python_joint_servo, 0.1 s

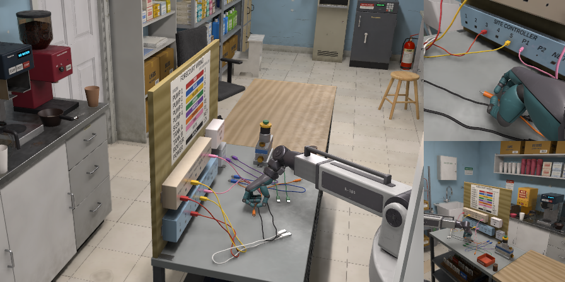R joints 41 84 102 39 -81 -51, 559 -273 19, -15 36 -92, 97 21 -7, 0, tips 17 39 104, 19 60 103, 6 36 86, -8 31 78, -18 32 71. Torso joints 628. Base. Camera 293 1396 1028, 24 -89 -40, -96 -27 2
arm.servo_j([0.724, 1.463, 0.102, 0.684, -1.413, -0.885])
arm.gripper.move(0.000)
arm.move_thumb(0.017, 0.039, 0.104)
arm.move_index(0.019, 0.060, 0.103)
arm.move_middle(0.006, 0.036, 0.086)
arm.move_ring(-0.008, 0.031, 0.078)
arm.move_little(-0.018, 0.032, 0.071)
torso.move(0.628)
base.move(0.000, 0.000, 0.000)

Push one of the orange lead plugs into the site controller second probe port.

arm.servo_j([0.705, 1.451, 0.095, 0.685, -1.374, -0.858])
arm.gripper.move(0.006)
arm.move_thumb(0.017, 0.029, 0.104)
arm.move_index(0.017, 0.068, 0.105)
arm.move_middle(0.006, 0.036, 0.087)
arm.move_little(-0.018, 0.033, 0.071)
